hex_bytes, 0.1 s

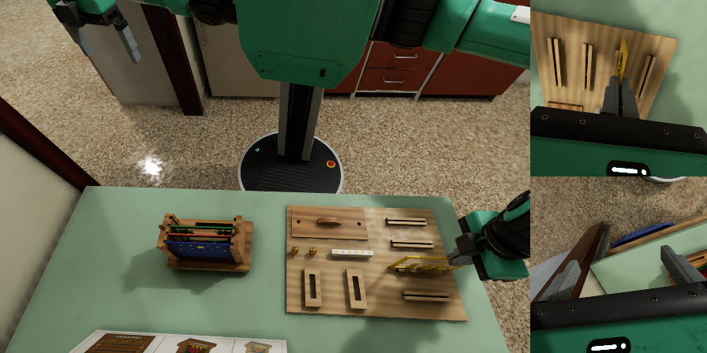R -347 320 527, 0 100 0, 97 0 -25, 110. L 383 539 132, 0 100 0, -5 0 -100, 2. Base. Camera 656, -2 85 53, 100 2 0

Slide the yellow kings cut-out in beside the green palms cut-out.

80080080080080080000080080E6FD800800800FEE800800800
